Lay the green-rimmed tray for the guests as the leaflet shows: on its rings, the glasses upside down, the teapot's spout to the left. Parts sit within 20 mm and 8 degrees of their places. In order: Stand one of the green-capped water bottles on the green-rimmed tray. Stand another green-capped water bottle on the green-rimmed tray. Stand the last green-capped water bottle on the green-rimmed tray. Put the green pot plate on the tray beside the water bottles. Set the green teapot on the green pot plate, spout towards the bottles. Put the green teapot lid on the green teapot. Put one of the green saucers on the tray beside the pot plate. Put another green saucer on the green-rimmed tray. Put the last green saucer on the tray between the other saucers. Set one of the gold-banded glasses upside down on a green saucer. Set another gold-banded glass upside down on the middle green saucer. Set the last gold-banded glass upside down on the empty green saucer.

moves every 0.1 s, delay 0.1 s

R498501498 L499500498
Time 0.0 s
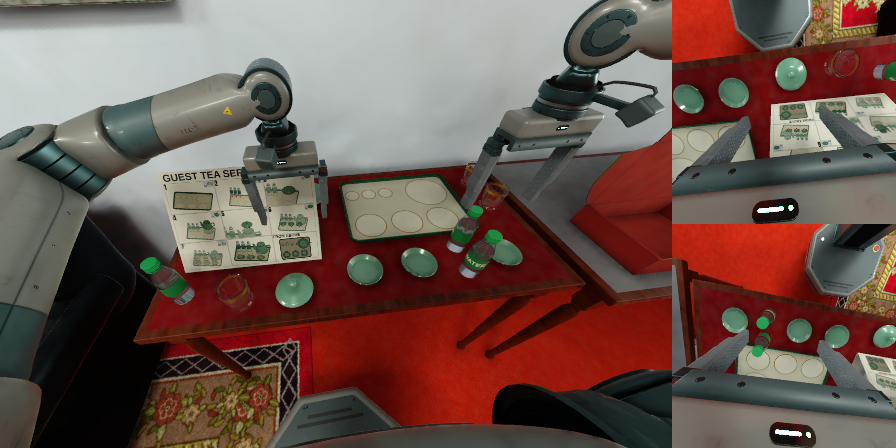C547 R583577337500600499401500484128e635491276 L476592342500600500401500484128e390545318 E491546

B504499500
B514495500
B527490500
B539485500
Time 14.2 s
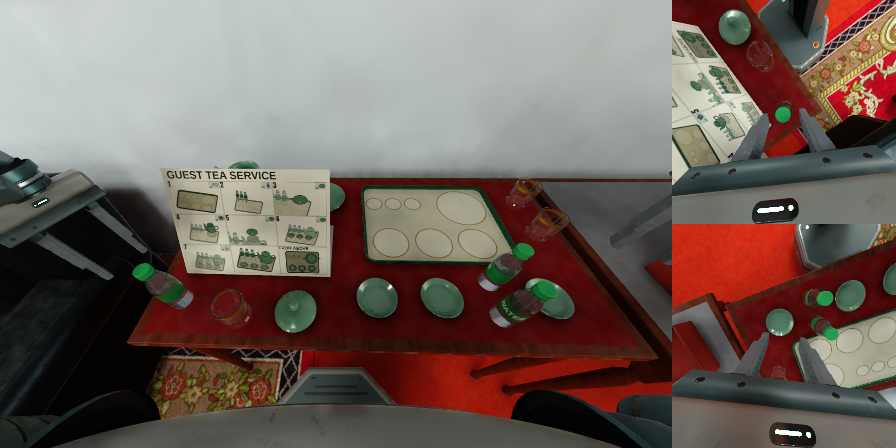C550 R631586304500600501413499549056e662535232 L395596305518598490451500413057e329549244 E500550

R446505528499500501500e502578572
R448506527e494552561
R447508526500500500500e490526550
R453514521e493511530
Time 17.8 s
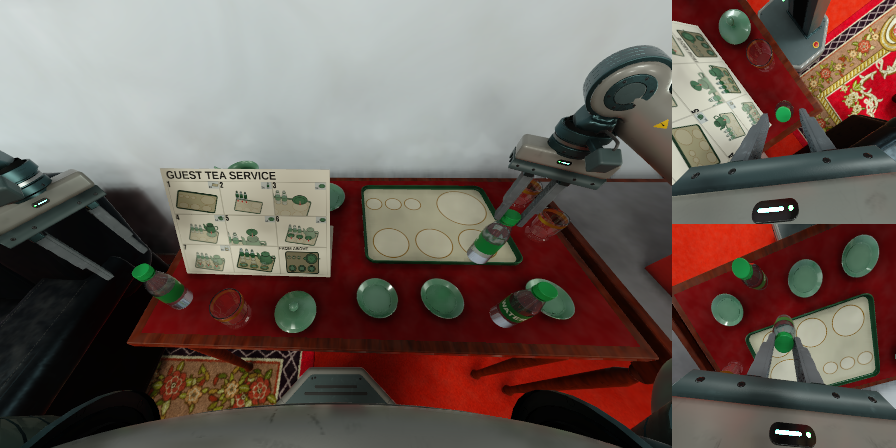C550 R594594333500600499412500548032e648564287 L395596304518598490451500413057e329549243 E500550

R455495560e478470535
R456496560e476466533 Le503495519
R456497560e474464531 Le502496519
R456497561e471465530
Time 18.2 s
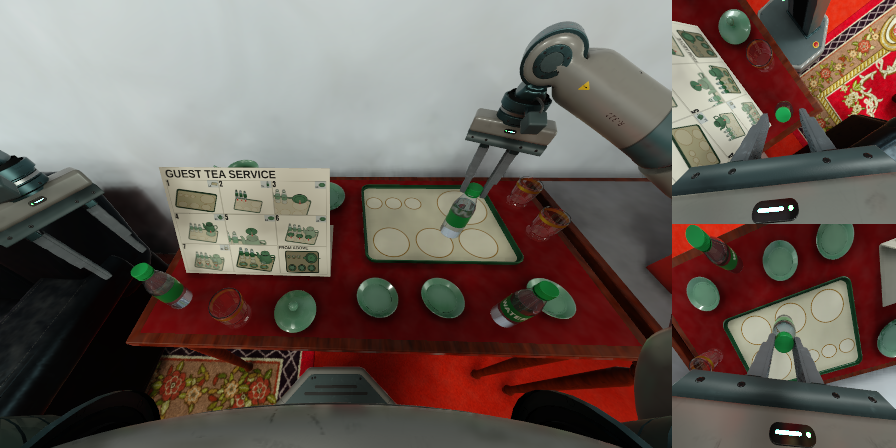C550 R579592355500600498413501548032e634550308 L395595304518598490451500413057e329548243 E500550

R457498561e466473531
R457499561
R457501561
R458505559
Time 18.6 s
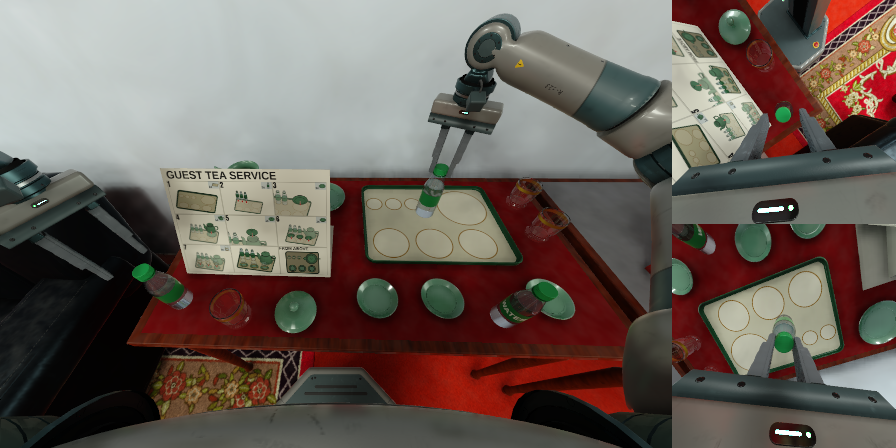C550 R567592372500600498413501549032e622543318 L395596304518598490451500413057e329549243 E500550

R460511555
R468519544
R476523532
R487519518
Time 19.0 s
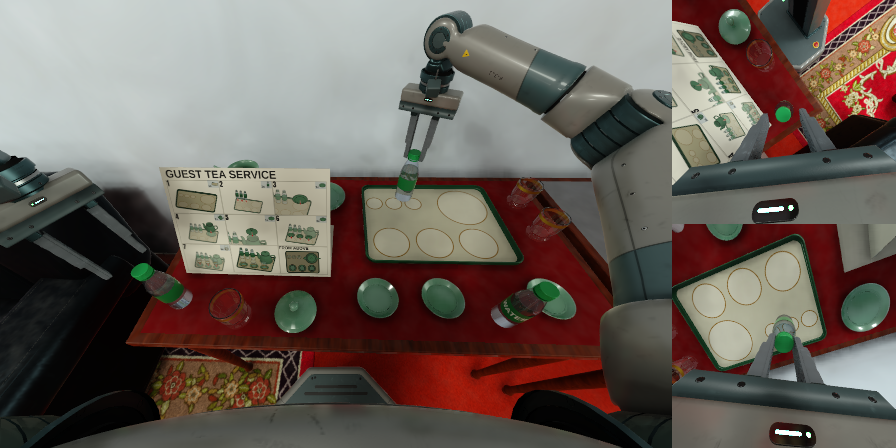C550 R554594390500600499413501549032e605543329 L396595304518598490451500413057e330549242 E500550

R494512507
hold
hold
R498500499
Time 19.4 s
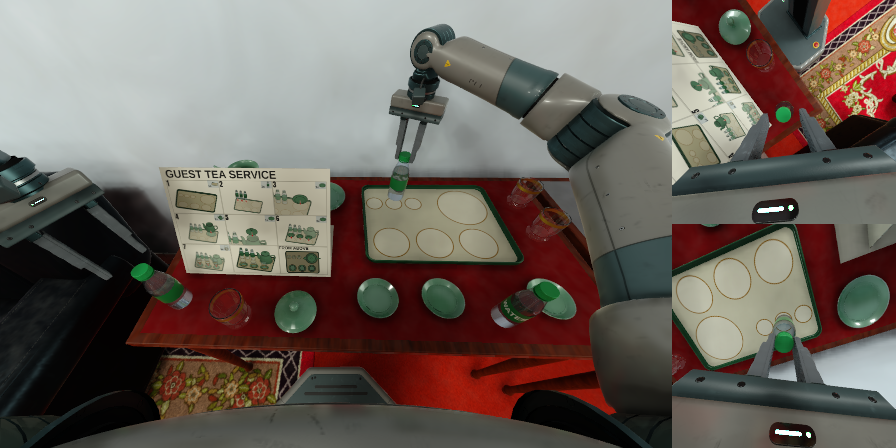C550 R551599395500600500413500549032e600545331 L396595304518598490451500413057e330549242 E500550

hold
hold
hold
R499510499 L499513500
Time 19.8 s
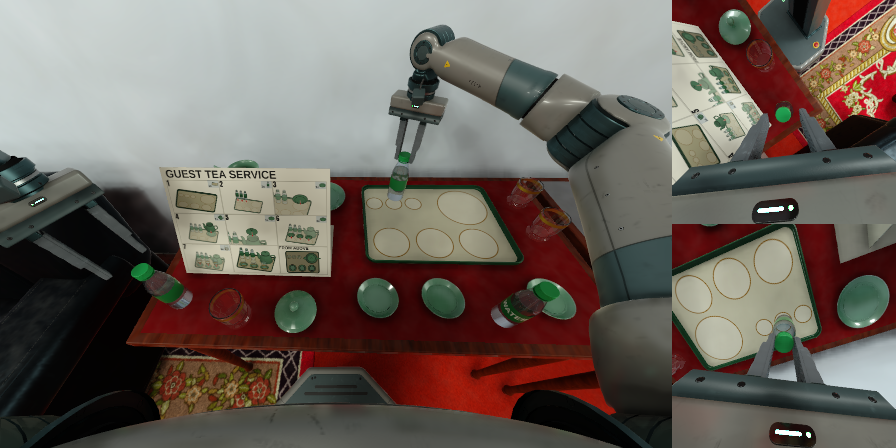C550 R551599395500600500413500549032e600545331 L396595304518598490451500413057e330549242 E500550

R500521499 L500524501
R500525499 L500531501
R499521499500501500500 L500530502
R499513499 L499525501
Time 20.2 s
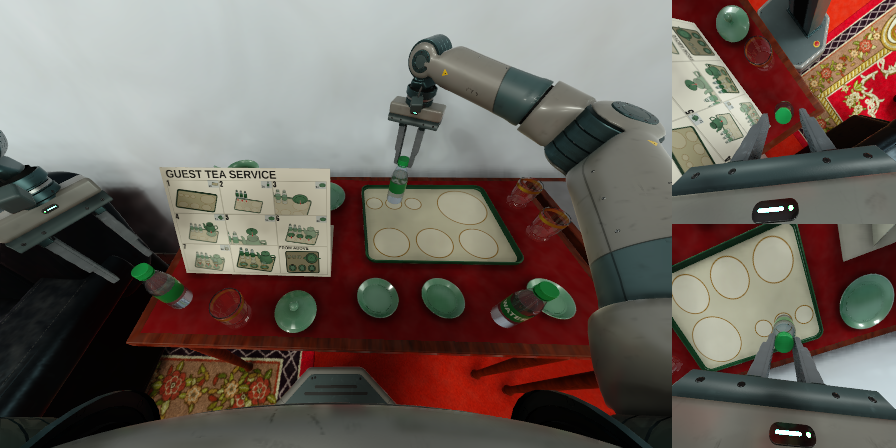C550 R551605395500600500413500549032e601549331 L396602305518598490451500413057e330550242 E500550

R499508499 L499520500
R499505499 L499515499
L499510499
L499507499
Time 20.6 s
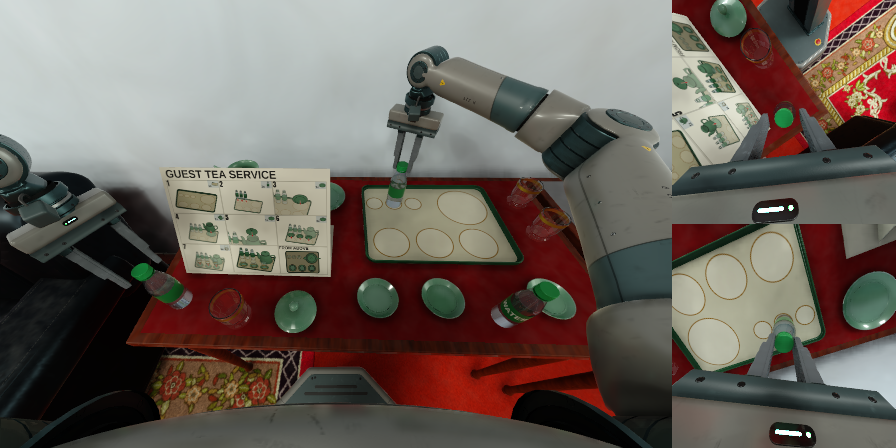C550 R551608395500600500413500549032e601550331 L396608305518598490451500413057e330550242 E500550

L499504500
hold
R499501499500500500520 L499501500500500499470
hold
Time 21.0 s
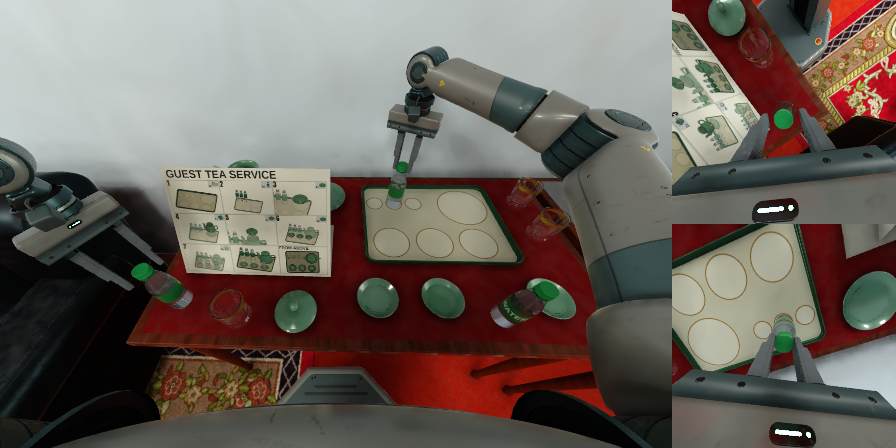C550 R551608395500600500413500549032e601550331 L396609305518598490451500413057e330551242 E500550

hold
L499501499500500500500
hold
hold
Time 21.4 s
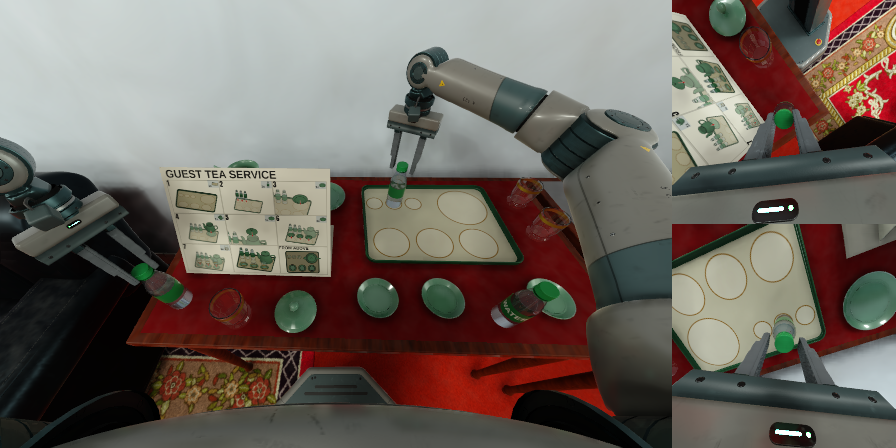C550 R551608395500600500413500549052e601550331 L396609305518598490451500413032e330551242 E500550

hold
hold
R498498499 L498499500
R498489499 L498490500
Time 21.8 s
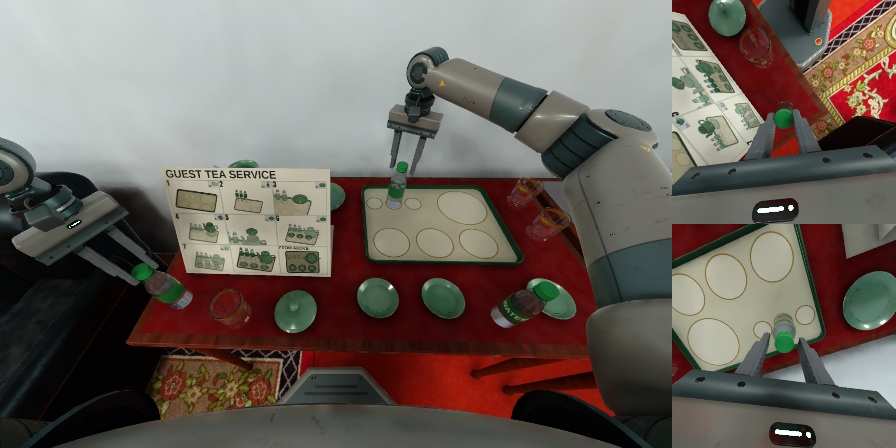C550 R551608395500600500413500549052e601550331 L396609305518598490451500413033e330551242 E500550

R499478497 L499477500
R504466488499502501500 L504460500500498500500e505491528
R510461476497504502500 L511447499500497500500e505488535
R519464460496507503500 L525443500500496500500e508485549
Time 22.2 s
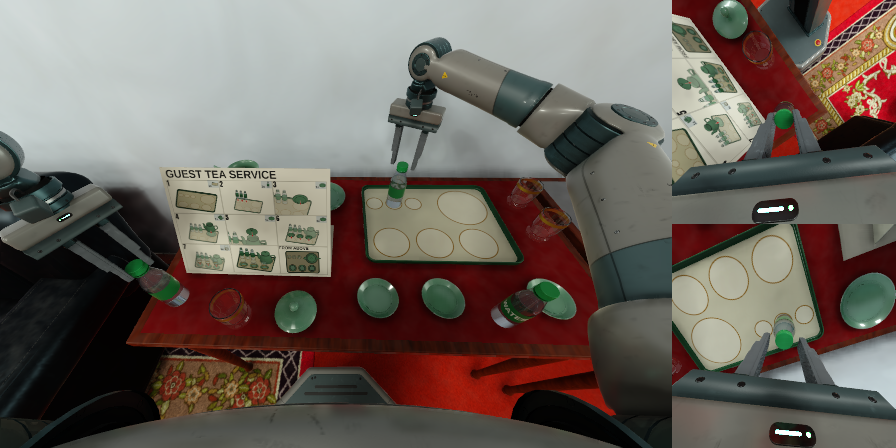C550 R551603394500600500413500550052e602547331 L396603305518598490452500412033e330550242 E500550

R525473447494508503500e554485467 L539446500500496499500e513483562
R529482439494509504500e561488459 L552456501499495499500e517479574
R530488436493509504504 L561466501499495499500
R530493434493509505500 L566477501500495499500
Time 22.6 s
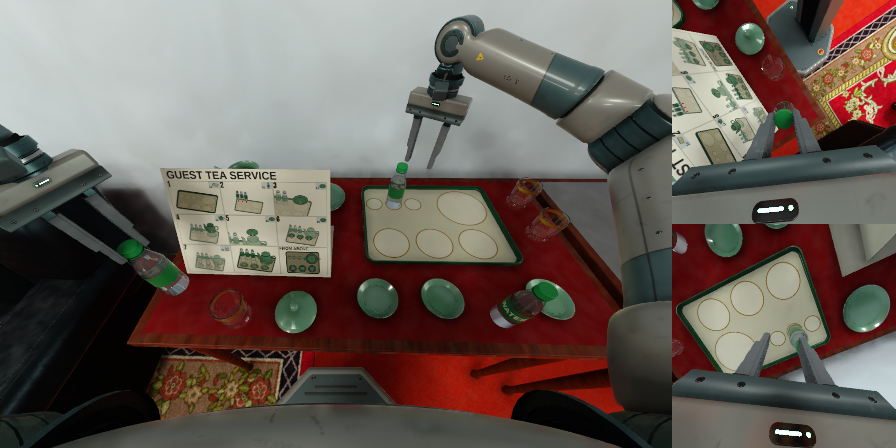C550 R560592378495600495418499558052e619541320 L409584306519598491457500410033e333545258 E500550

R531495433493509505500 L570484501500495499500
R531496433493509505500 L571488501500495499500
R531497433493510505500 L572491501500495499500e553468592
R530497433493510505500 L572492500500495499500e561466590
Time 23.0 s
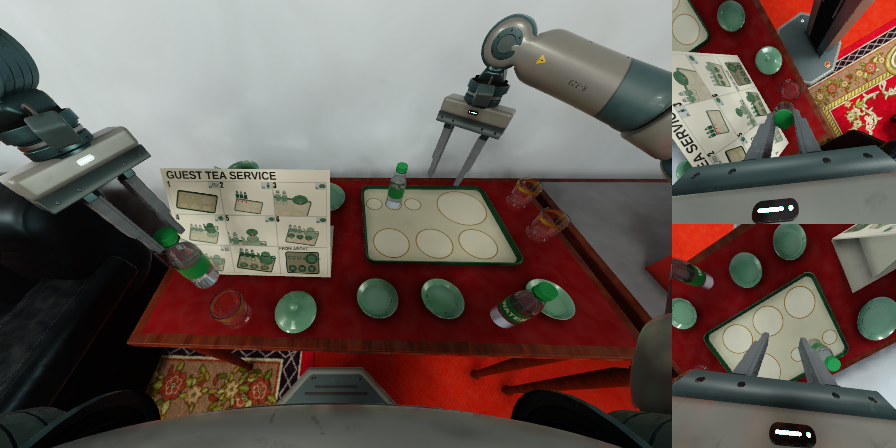C550 R571591357489599489425499566056e635543306 L432578306519598492462500408033e341539281 E500550

R530497433493509505500 L572493501500495499500e568464587
R530496433494509505500 L572492503500495499500e575465584
R530496434494509506500 L572492506500495499500e581463578
R530496434494509506500 L571492511500495499500
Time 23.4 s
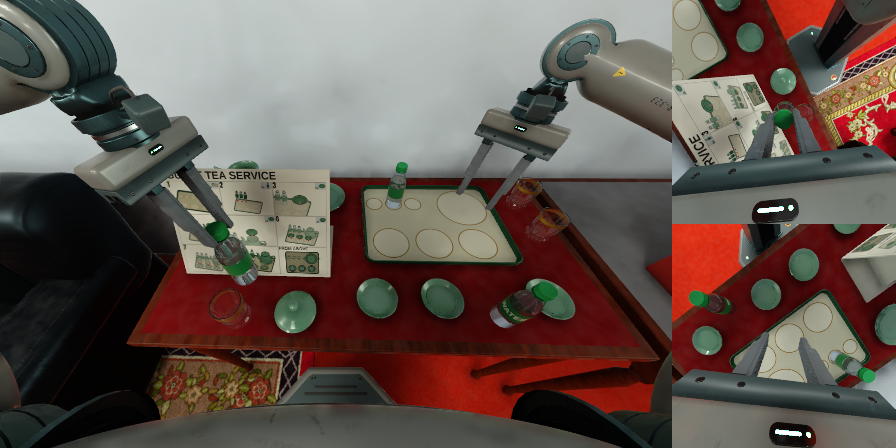C550 R580590338483597485431499572056e645544292 L453576307519598493466500406033e353532297 E500550

R530497434494509506500 L570492517500495499500
R529498434494509506500 L568492523500495499500
R529500435495509506500 L566491530500495499500
R528504437495509506500 L561491537501495499500e584479542
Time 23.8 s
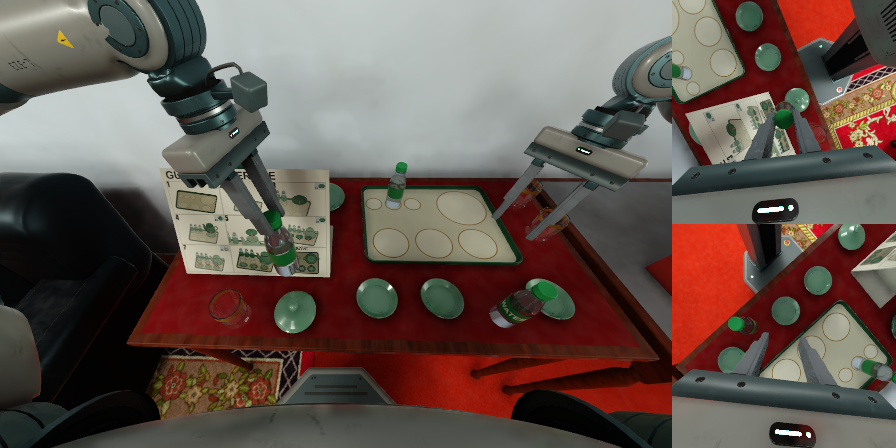C550 R590589318475595482439499579056e656546270 L476573312519598493472499404033e373525316 E500550

R526509441495509506500 L557491543501495499500e581481535
R520516452496507505500 L552491549501494499500e576484529
R513521466497505503500 L548492554501494499500
R506517481 L542492559501494499500
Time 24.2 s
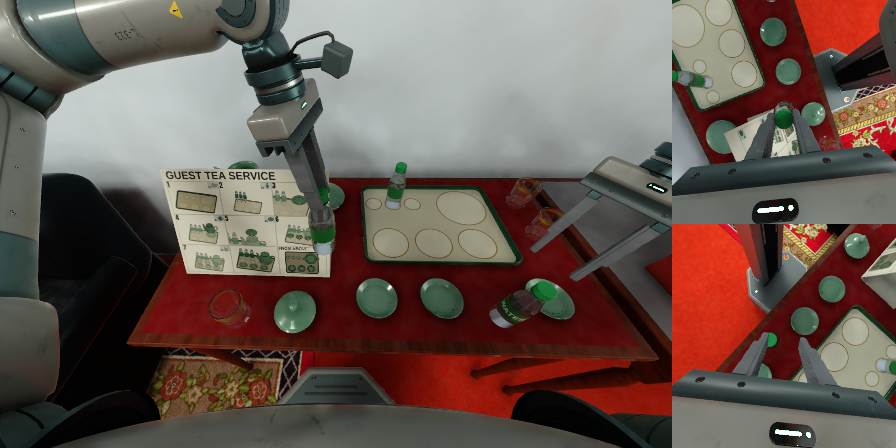C550 R600592297466592480448499585056e662549241 L497570327520598494478499402033e396521328 E500550

L538493563501495499500
L534493566501495500500
R498501499 L532492567501495500500
L530492567502495500500
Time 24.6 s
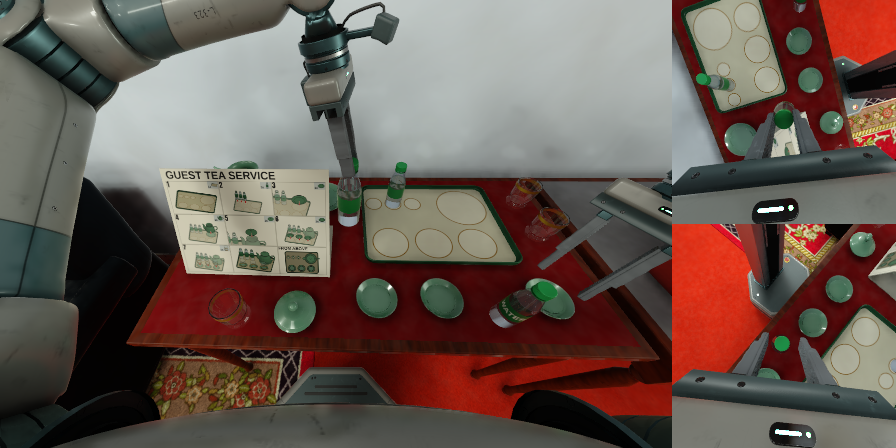C550 R601595294465592480449500586056e663549237 L509568344521598495483499401033e407520331 E500550

L530493567502495499500
L529497567502495499500
L529502567501495499500
L528513564501494500500
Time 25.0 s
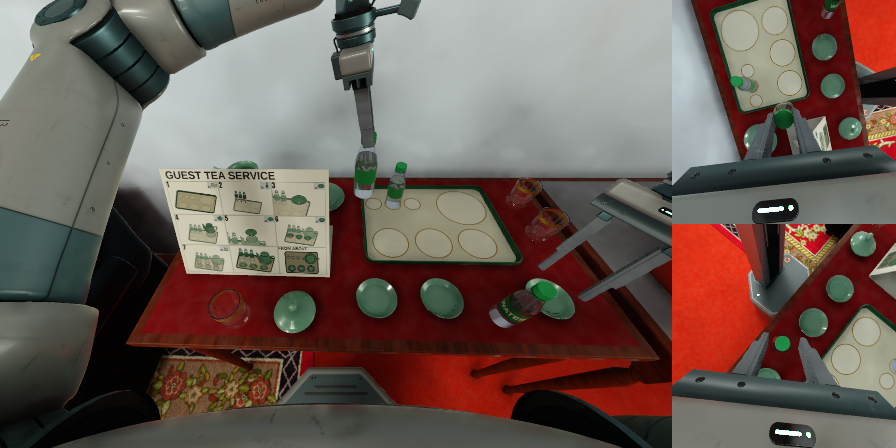C550 R601595294465592480449500586056e662549237 L520565366521598497488499401033e424520335 E500550

L525525560501494500500
L521541551501494500500
L515553542502495500500
L509562530502495500500
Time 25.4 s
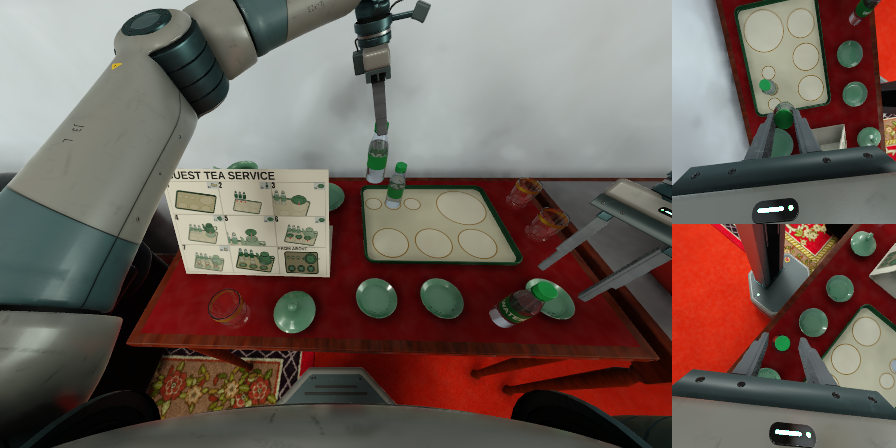C550 R601595294465592479449500586056e662549237 L530574388521598497495498400033e446527336 E500550

L505565520501496500500
L501559511501496500500
L499549505
L498532501
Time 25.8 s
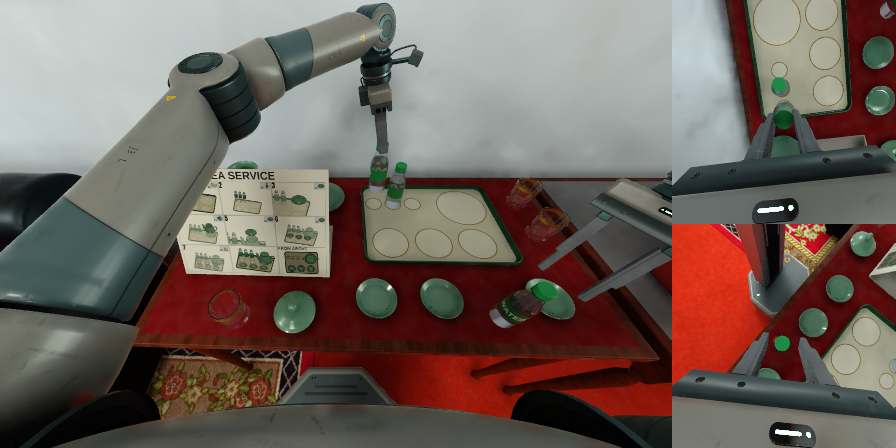C550 R601595294465592479449500586056e662549237 L533593395520598499500499400033e450538338 E500550

L497516499500499499500
hold
hold
hold
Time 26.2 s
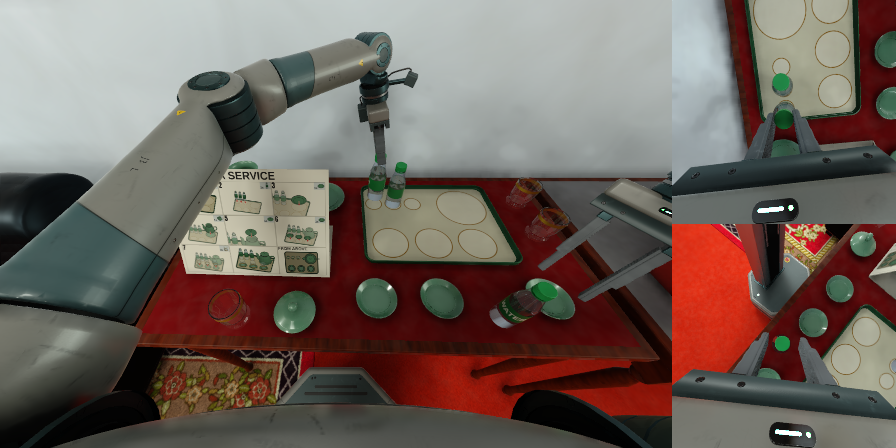C550 R601595294465592480449500586056e662549237 L533599395521598500501499400033e449540338 E500550

hold
hold
L498500498
R497500500
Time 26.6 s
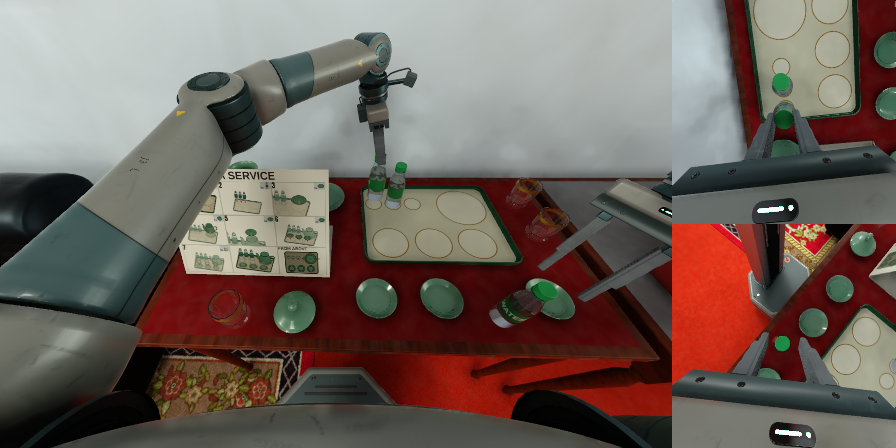C550 R601595294465592479449500586056e662549237 L533599395521598500501499400033e449540338 E500550

hold
hold
R497512501 L498512498
R498523501 L499522497
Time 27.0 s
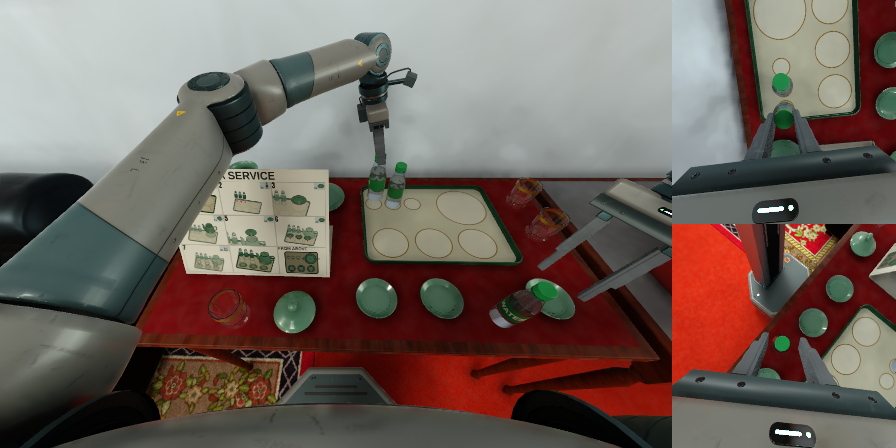C550 R601596294465592479449500586056e662549237 L533599395521598500501499400033e449540338 E500550

R498530500 L498526497501500500500
R499529500 L499521498
R498524499 L498514498
R498518499 L498509498
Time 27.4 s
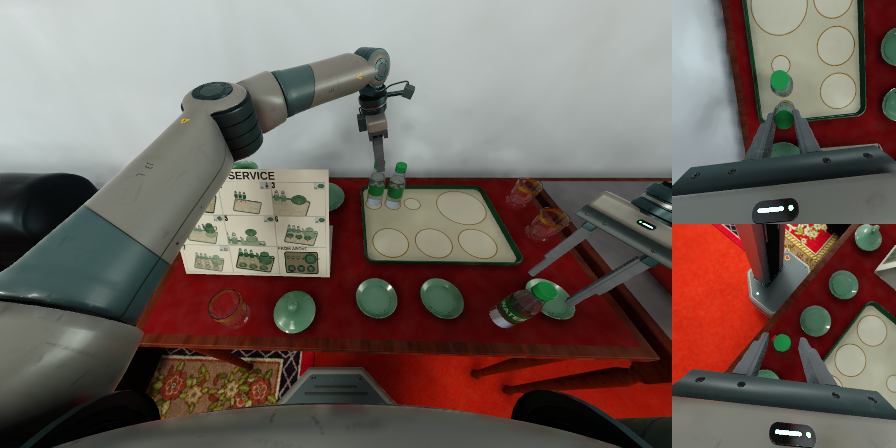C550 R601604294465591479449500586056e662549235 L533607395521598500501500400033e449544338 E500550

R498513500500500500500 L498505498
R498508500
R498505500
hold
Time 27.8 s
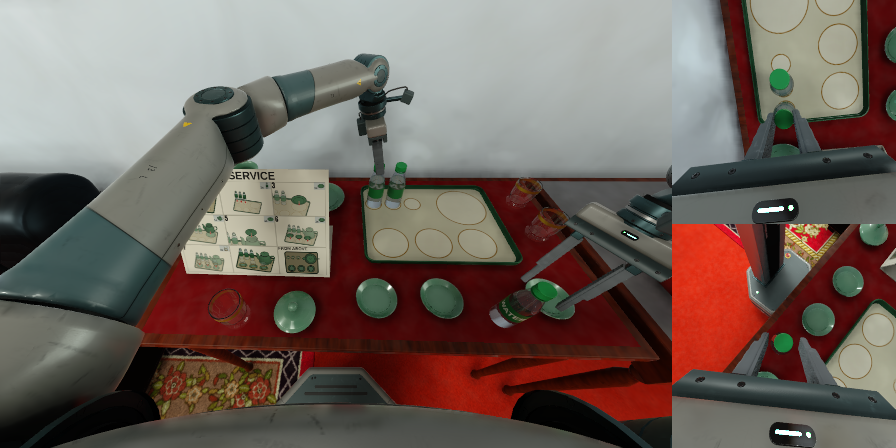C550 R601609294465591479449500586056e662550235 L533608395521598500501500400033e449545339 E500550

hold
R497500500500500500471 L498502498500500500519
hold
hold
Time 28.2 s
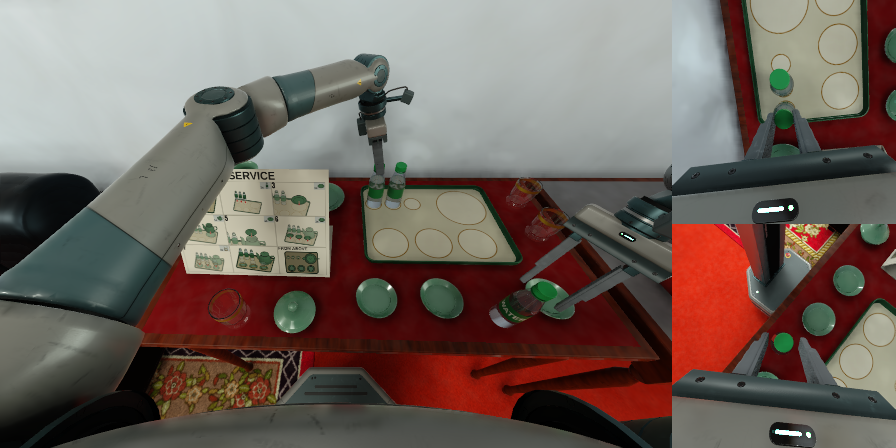C550 R601609294465591479449500586052e662550235 L533608395521598500501500400037e449545339 E500550

L498501498
hold
R498500500500500500494
hold
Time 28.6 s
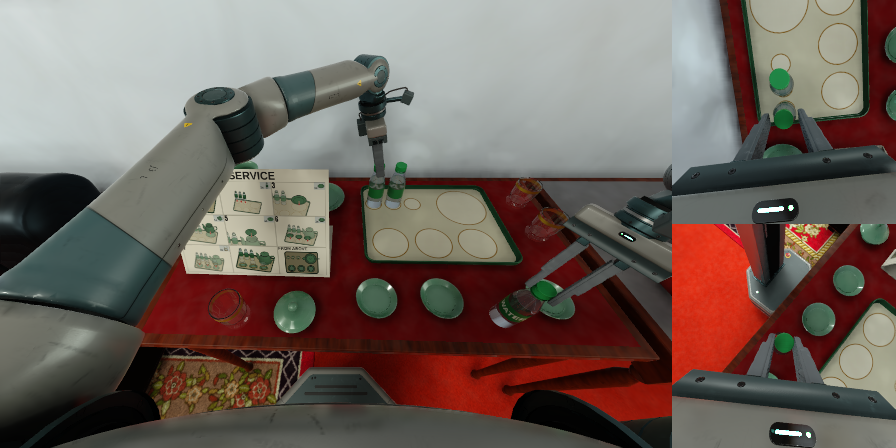C550 R601609294465591479449500586032e662550235 L533609395521598500501500400052e449545339 E500550

hold
R498498500 L498499498
R497488500 L498490498
R497476502 L496478498
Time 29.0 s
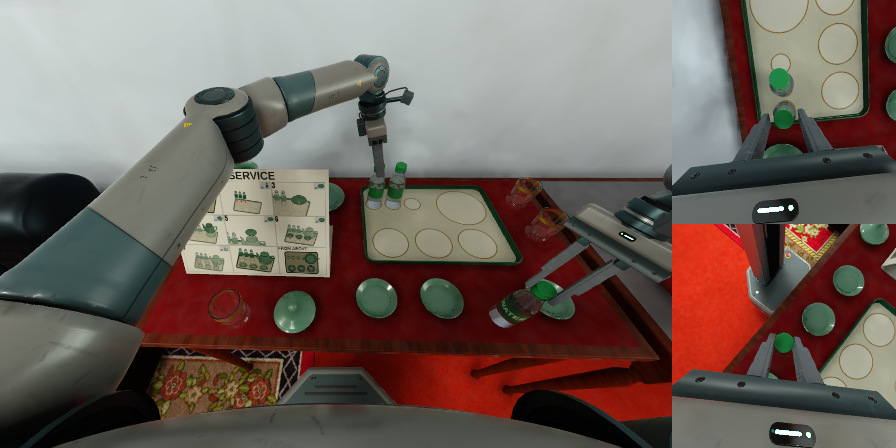C550 R601609294465591479449500586032e662550235 L533609395521598500501500400052e449545339 E500550

R492465513 L486466499500502501500
R488461528 L472462500500505502500
R481466546 L454468502500508503500
R477475559 L440478504500509503500
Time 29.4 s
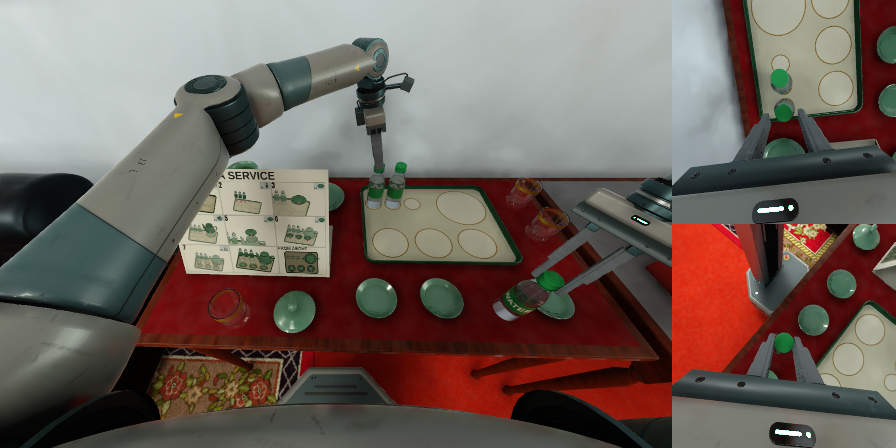C550 R600599299465591479449500586032e662549246 L529598396520598500498500400052e444539339 E500550

R474484566 L431488504500510503500
R474490568 L427493504500510504540
R474493568e483494556 L426497503500510504540e474493498
R475496568e480493555 L426500503500510504540
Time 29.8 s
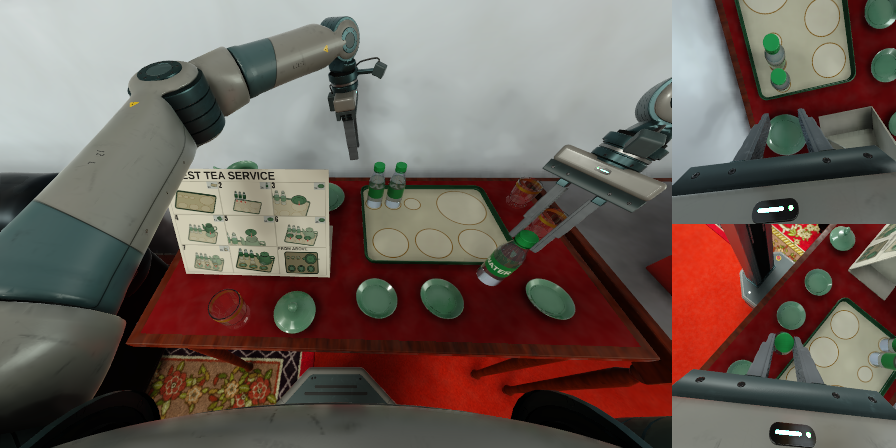C550 R592593320465591478449501586032e656549269 L508593397516599498487500401081e428536338 E500550

R475497569e477491553 L426501504501510504536
R474497569 L426502504501510504500
R474498570 L426502504501509504500
R475497570 L426501504500509504500
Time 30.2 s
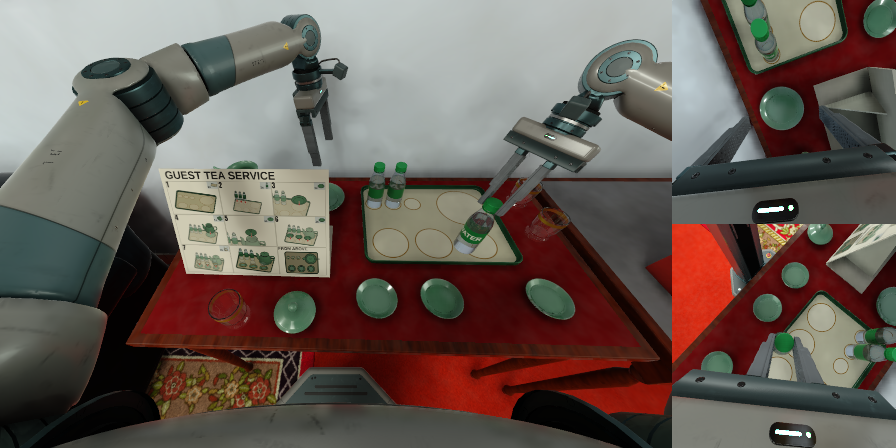C550 R585592339465591478449501586032e649546285 L487593398512599498477501403128e415536336 E500550

R475498569 L426501504501509504500
R475498569 L426501504501510504500
R475500568e457499548 L426502504501510504500
R476502568e453499547 L427502505501510503500
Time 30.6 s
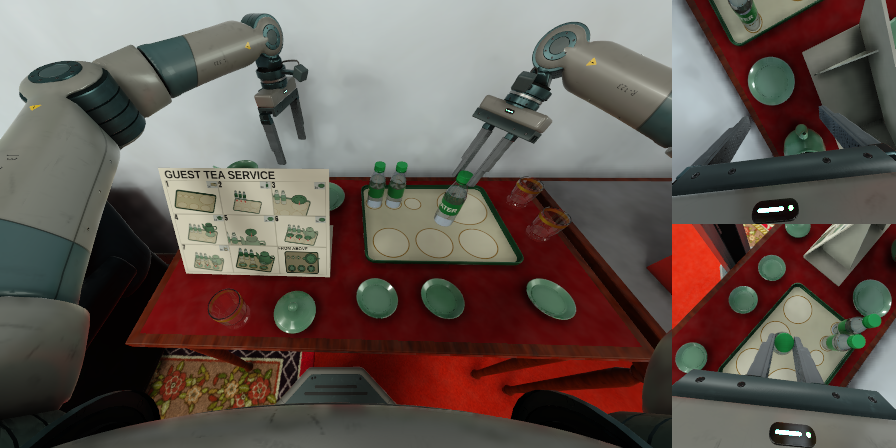C550 R577591365465591478449501586032e632544308 L461593400507600498466501406128e398536331 E500550

R477507566e450500544 L427504505501510503500
R478512562e448505541 L427506505501510504500
R482520550e456508532 L430511504501510504500
R487523536 L434515504502509504500
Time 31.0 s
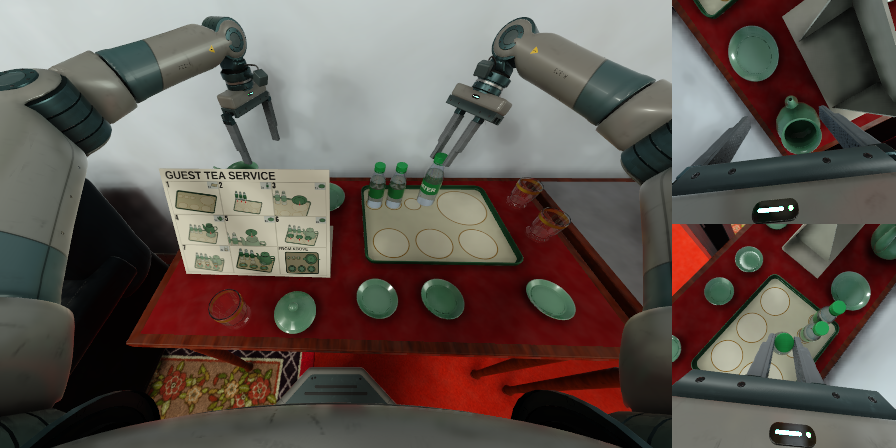C550 R570593384465591478449501586032e619544320 L440594401504600498457500410128e390537328 E500550

R494520519 L447521503502507503500
L463524501501505502500
R500504501501500500500 L479520500
hold
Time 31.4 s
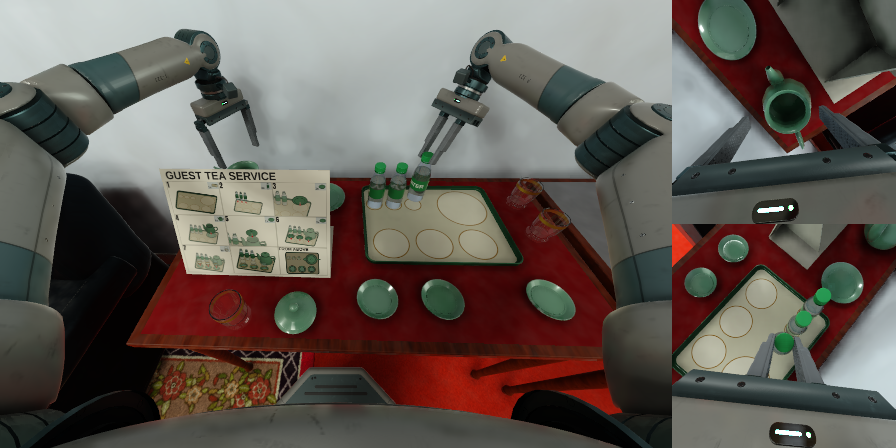C550 R567599393465591479449500586032e610546325 L422602402500600500448500414128e381541323 E500550

hold
hold
hold
hold
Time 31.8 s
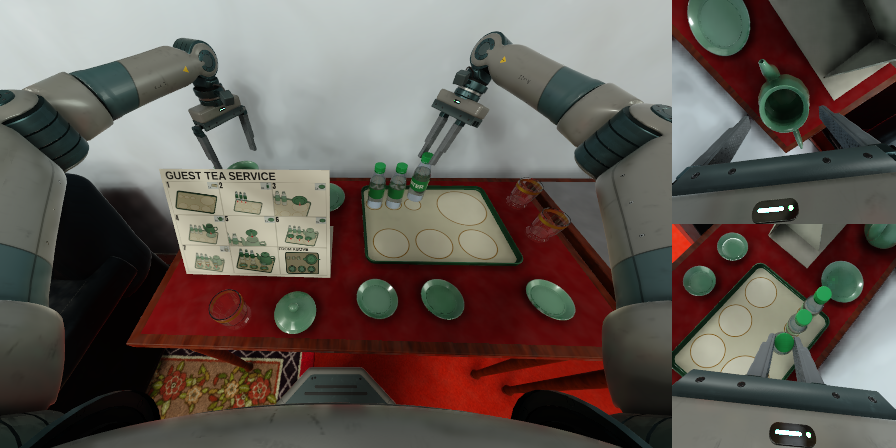C550 R567600393465591479449500586032e610546325 L420603403500600500448500415128e381541323 E500550

hold
L500500499
L500499498
hold
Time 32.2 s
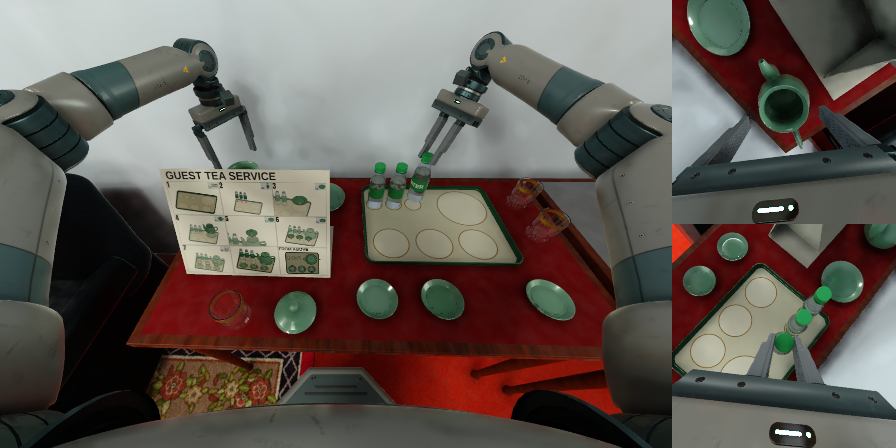C550 R567600393465591479449500586032e610546326 L420603403500600500448500415128e381541323 E500550

hold
hold
L499501499
hold
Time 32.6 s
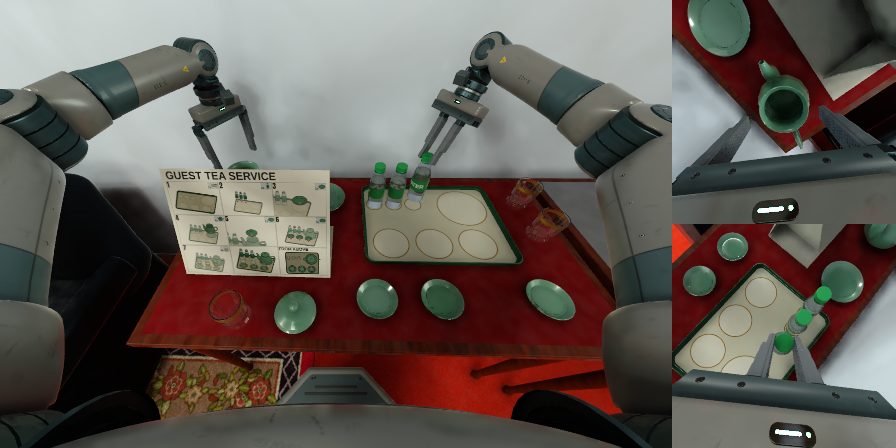C550 R567600393465591479449500586032e610546326 L420603402500600500448500415128e381541323 E500550

R499501499
R499510498
R499520498
R499524498
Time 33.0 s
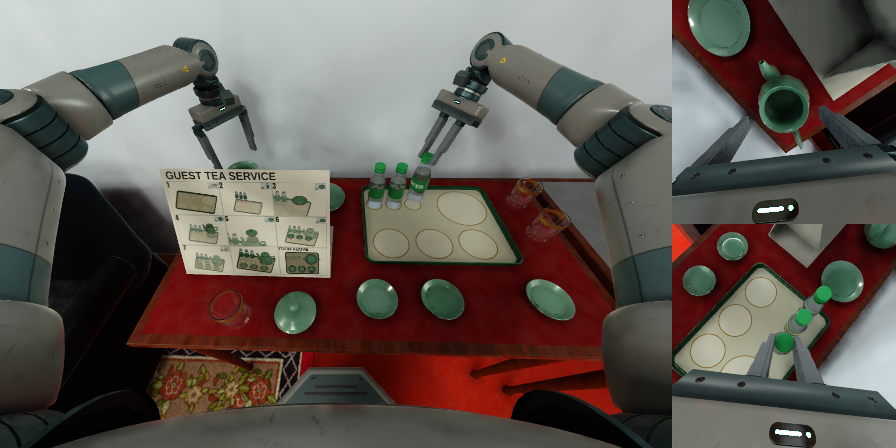C550 R567600393465591479449500586032e610547326 L420603402500600500448500415128e381541323 E500550

R499520498
R499513498
R499508498
R498505498
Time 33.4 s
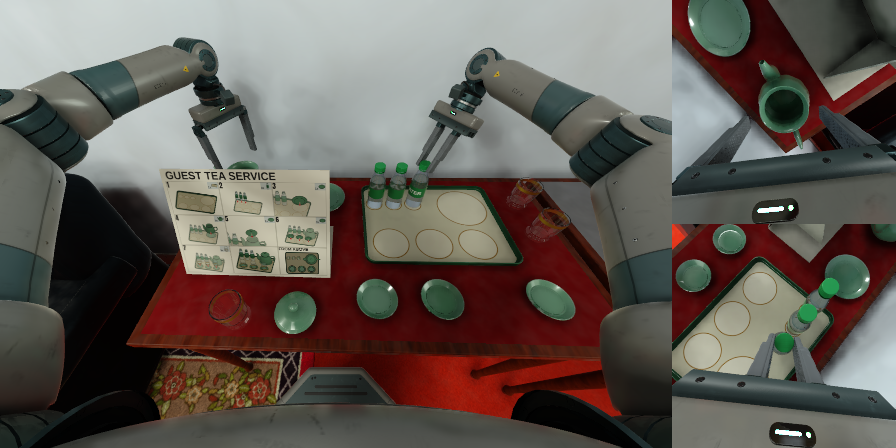C550 R567608393465591479449500586032e610551325 L420603402500600500448500415128e381541323 E500550

R498502499500500500519
hold
hold
hold
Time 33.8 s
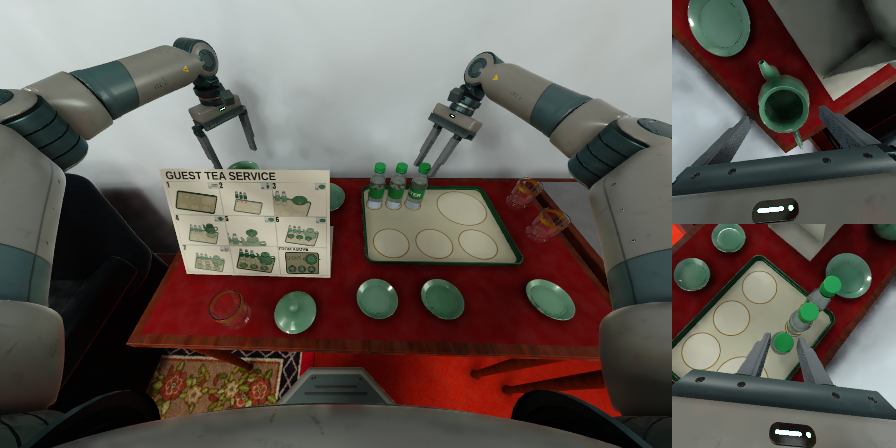C550 R567609393465591479449500586051e610551325 L420603402500600500448500415128e381541323 E500550

R499499498
R499489498
R497477498500502500500
R487466502501509498500
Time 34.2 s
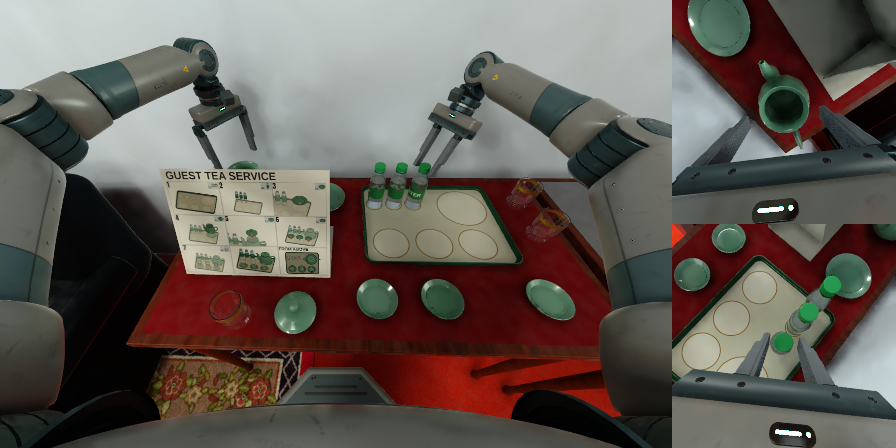C550 R567608393465591479449500586051e610551325 L420603402500600500448500415128e381541323 E500550

R475463505500518495500
R461469509500527493500
R450479511499532492500
R443488513499534492500
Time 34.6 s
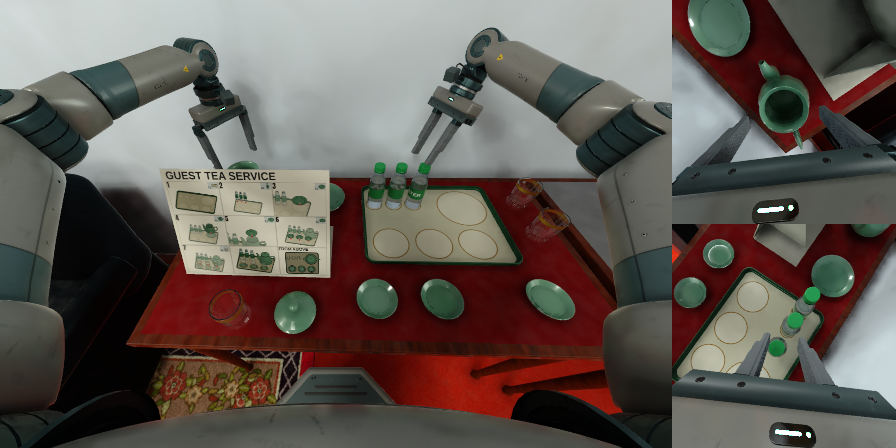C550 R560596395466593486467502595051e608543326 L420603402500600500448500415128e381541323 E500550

R440494513498534492478
R439497513498535492500
R439500513497535492500
R439503512496535493500e464491514
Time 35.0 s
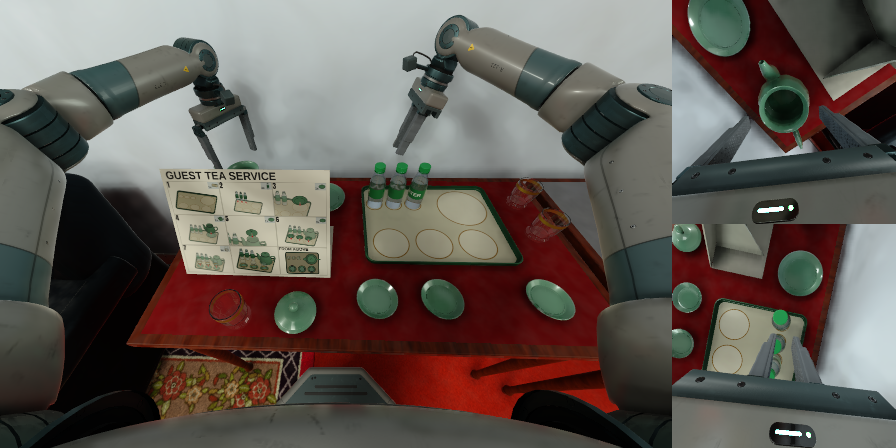C550 R541594400472596496506506600029e598540331 L420603402500600500448500415128e381541323 E500550

R441507512495535493500e460494514
R442513511495535494500
R444520510494534494500
R449530509494534495500
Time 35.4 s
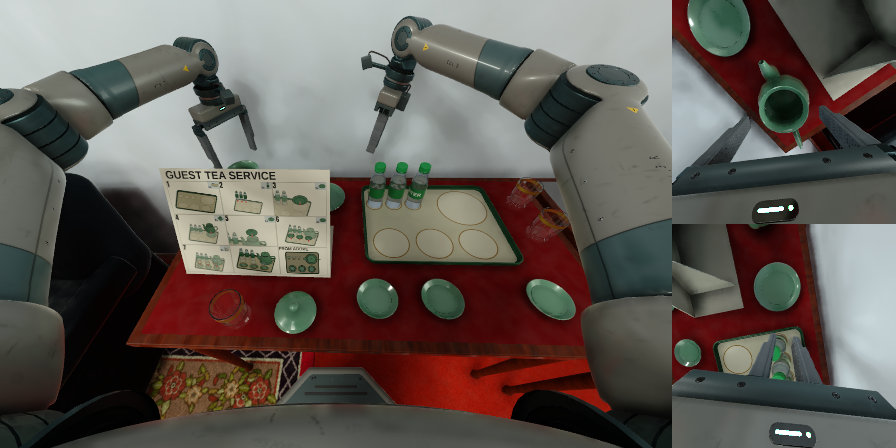C550 R524595403478598500539509592029e585537335 L421603402500600500448500415128e381541323 E500550

R454538508493535496500
R462547506493535496500
R469552505493535497500
R477557503493534498500
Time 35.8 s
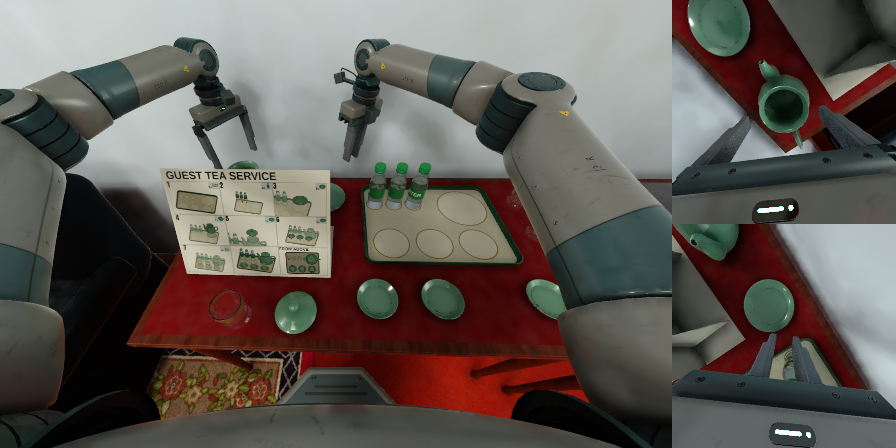C550 R509607406484599499571512569029e568541339 L421603402500600500448500415128e382541323 E500550

R484558501493533499500
R490554500494528499500
R494545499495521499500
R497529500
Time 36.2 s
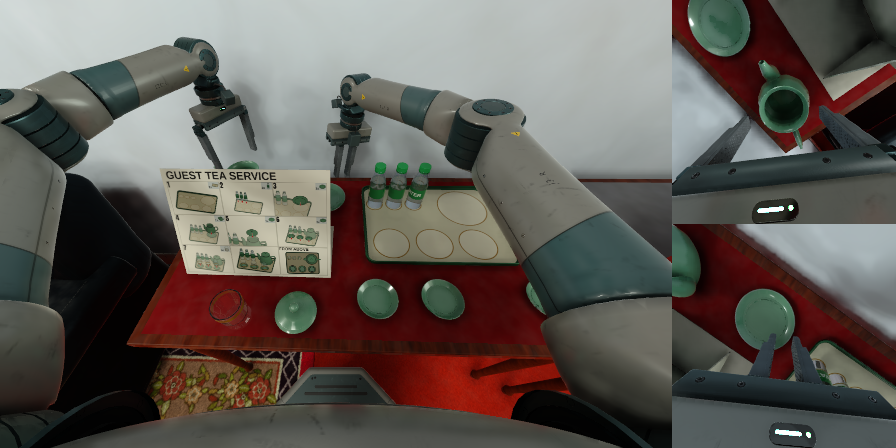C550 R503625407485599496592515537029e559551340 L421603402500600500448500415128e382541323 E500550

R498515499499505500500
hold
hold
hold
